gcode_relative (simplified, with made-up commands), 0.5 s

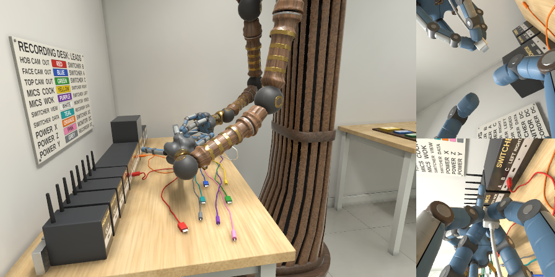R 482 15 174, 85 50 -17, -42 47 -78, 12, tips 0 -15 178, 19 -2 179, -1 17 178, -14 2 177. L 516 135 164, 5 -100 6, -13 -6 -99, 33, tips 0 27 163, 147 0 157, 0 -26 163, -146 0 157. Base. Camera 535 1170 436, -14 -96 -25, -99 15 -3

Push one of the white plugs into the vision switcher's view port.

T1 G91 G1 X0.0 Y0.2 Z0.2 A0.0 B0.0 C0.0 S0.0
T1 M100 (ring) 2.0 -2.0 0.0
T2 G91 G1 X-6.9 Y-60.9 Z0.1 A-0.6 B-0.2 C-1.2 S33.4
